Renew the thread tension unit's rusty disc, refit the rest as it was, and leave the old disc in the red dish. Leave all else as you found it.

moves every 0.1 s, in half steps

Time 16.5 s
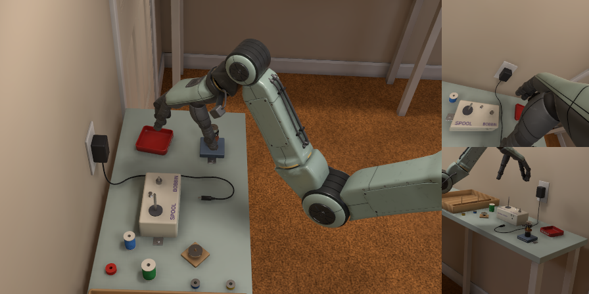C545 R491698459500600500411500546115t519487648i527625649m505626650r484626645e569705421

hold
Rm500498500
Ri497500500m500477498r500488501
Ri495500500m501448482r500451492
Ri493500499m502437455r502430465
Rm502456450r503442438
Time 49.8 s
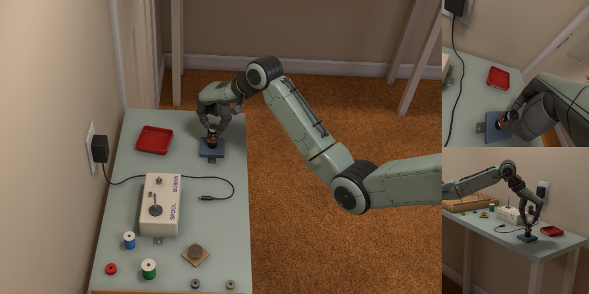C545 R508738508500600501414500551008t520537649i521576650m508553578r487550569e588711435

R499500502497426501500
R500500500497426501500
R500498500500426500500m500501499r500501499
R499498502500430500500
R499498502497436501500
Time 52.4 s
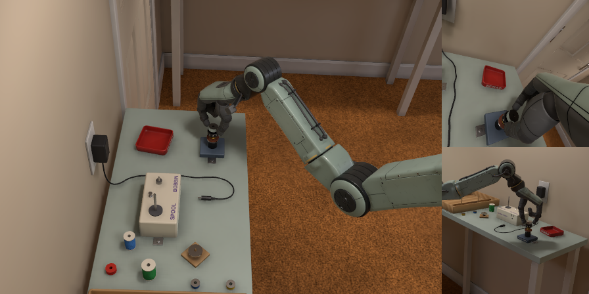C545 R508737508499600500430500571016t520532649i520581650m508552589r487548580e588712433

R498502499501574498500
R498500499501574498500
R500500500501574498500
R500500500501574498500
R498502499501576498500
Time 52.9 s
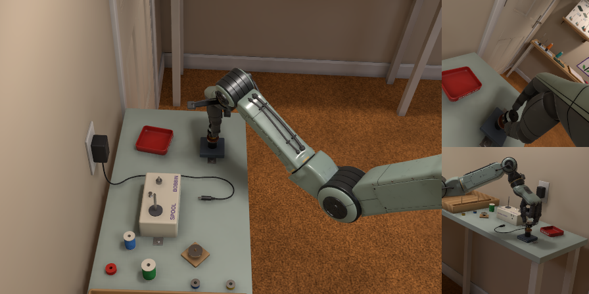C545 R508737508499600500486500599016t520532649i520581650m508552589r487548580e579710428

R498500499499578497500
R498500499499578497500t499501500i500498500
R500498500501556498500t500505500i501495500
R501498498501530498500i501494500
R501500498499508497500t500505500i501495500
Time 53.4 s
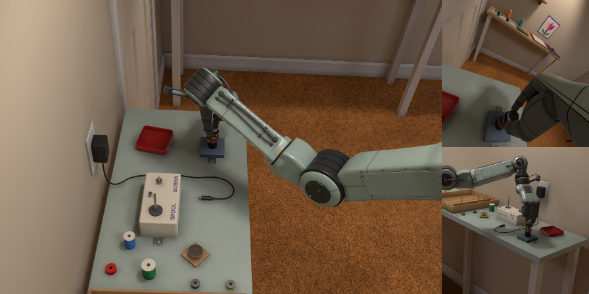C545 R508737508499600501542500591011t520535649i521577651m508552589r487548580e568699430

R500500500499492497500t500503499i500496499
R500500500499464497500t500507498i501492497m500500497r500501497
R500500500500436500500t501512497i502487496m500500496r500500496
R501500498499424502500
R503500499500422500500t501513497i502488497m500500496r500500497
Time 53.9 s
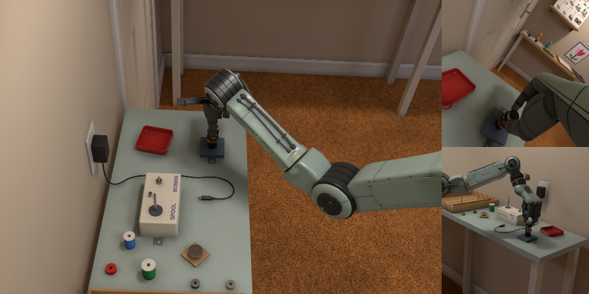C545 R507737508500600500495500600009t521537649i521576650m508553585r487548576e576707428

R502500501500422500500i501487496m500500496r500500497
R500500500499424502500t499512496m500500496r500500497
R500500500499426502500m500500496r500501497
R502500501499426502500m500500496r500501497
R502500501499426502500
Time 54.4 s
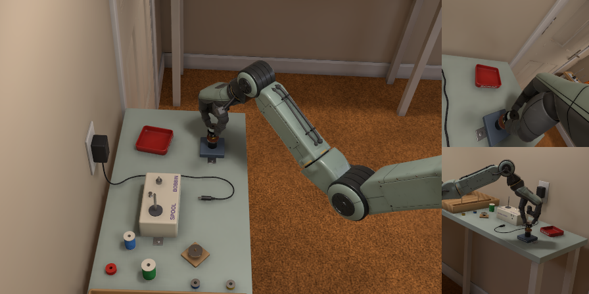C545 R507738508501600500431500572009t520536648i521576650m508553579r486549571e586712431

R502500501499426502500m500501497r500501497
R501500503499426502500
R501498503497426501500
R501498503498424499500r500502499
R501500503498424499500
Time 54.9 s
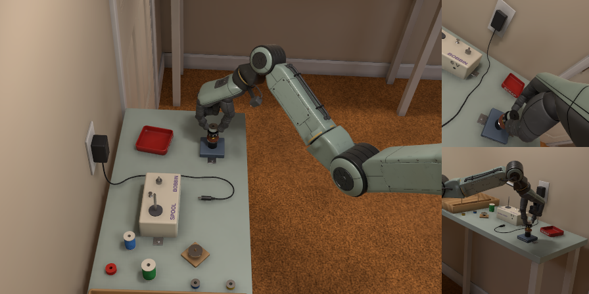C545 R507738508501600501402501517009t520536648i521575650m508554576r486551568e588705442

R501498503497432501500
R501498503497438501500
R499498502499440502500t499510497i502489497
R499498502500452500500t500504499i501496499
R499498502498470499500t500501500i500501500
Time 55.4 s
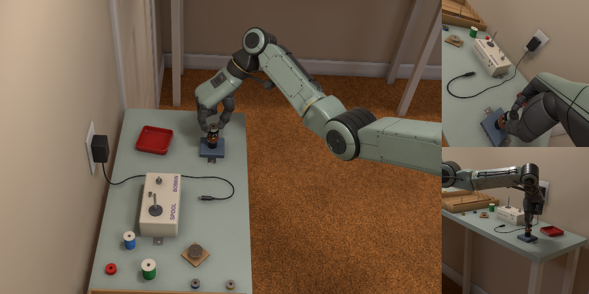C545 R507737508500600501409500459011t521535648i521576650m508554576r486552568e583690455

R500498500498502499500t499500500
R500500500500534500500t499499500
R501500498500550500500i500501500
R501500498500556500500t500498500i499502500
R500500500500562500500
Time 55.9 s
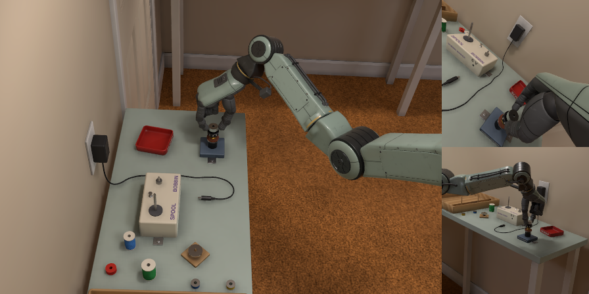C545 R508737508500600500400500495014t520533649i520579650m508554576r486552568e586699449

R500502500500570500500m500500501r500499501
R500502500500574500500i500501500m500498504r500498505
R501500498500574500500t500499500i500501500m500497506r500497508
R499500497500574500500t499499500m500499508r500497508
R498500499501574498500r500499506
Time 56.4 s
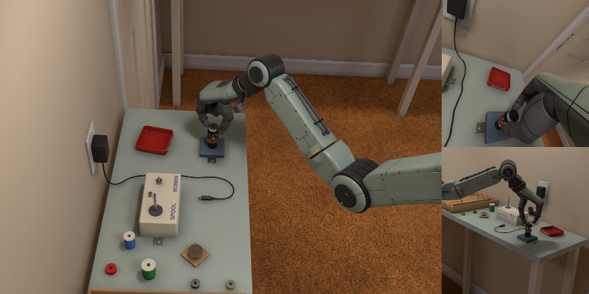C545 R508737508499600499421500561015t520532649i520580650m508551584r487548577e588711435

R498502499501574498500m500500504r500500504
R498500499503574499500m500500503
R498500499501574498500
R498500499501574498500m499501502
R500502500501574498500m499501502
